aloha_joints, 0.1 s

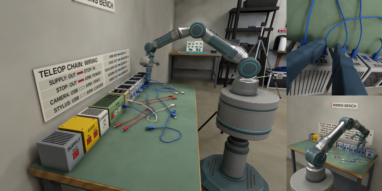R joints -4 50 65 17 67 -19, 711 110 902, -6 27 -96, -27 92 27, 22. Torso joints 117. Base. Camera 91 1285 1239, 46 -82 -34, -87 -49 0
[-0.064, 0.879, 1.142, 0.297, 1.174, -0.337, 0.25, 0.117, 0.000, 0.000, 0.000]

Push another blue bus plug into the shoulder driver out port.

[-0.123, 0.814, 1.221, 0.281, 1.203, -0.453, 0.28, 0.117, 0.000, 0.000, 0.000]
